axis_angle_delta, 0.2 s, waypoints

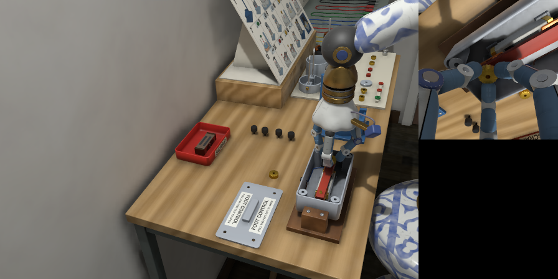R 326 54 81, 0 0 -100, 89 46 0, 17, tips 0 -17 146, 14 8 146, -14 8 146. Base. Camera 235 748 638, 39 -71 -59, -90 -42 -10

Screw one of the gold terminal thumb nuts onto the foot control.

position: 0.0 0.0 0.0; rotation: 0.01 0.01 -1.00 26.5; gripper: 0.2; thumb: 0.0 0.8 -0.3; index: -1.3 -0.6 -0.7; middle: 1.1 -0.6 -0.6
base: 0.0 0.0 0.0
